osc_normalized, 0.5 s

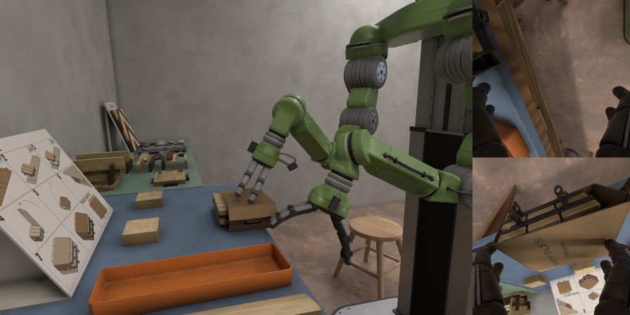R 570 -3 869, 48 -5 -87, 32 94 13, 126, tips 18 -88 137, 18 87 138, -18 88 138, -18 -88 138. L 467 165 781, 47 -1 -88, -85 29 -45, 126, tips 18 96 131, 18 -96 133, -18 -96 132, -18 95 133. Base. Camera 749 767 1125, -19 -96 -19, -98 20 -4

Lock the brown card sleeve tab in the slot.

[0.000, 0.000, -0.006, -0.014, 0.013, 0.001, -1.00, 0.000, 0.000, 0.000, 0.000, 0.000, 0.000, 0.000, 0.000, 0.000, 0.000, 0.000, 0.000, -0.003, -0.044, -0.031, 0.000, 0.000, 0.000, -0.99, 0.000, 0.000, 0.000, 0.000, -0.004, -0.010, 0.000, 0.000, 0.000, 0.000, 0.000, 0.000, 0.000, 0.000, 0.000]
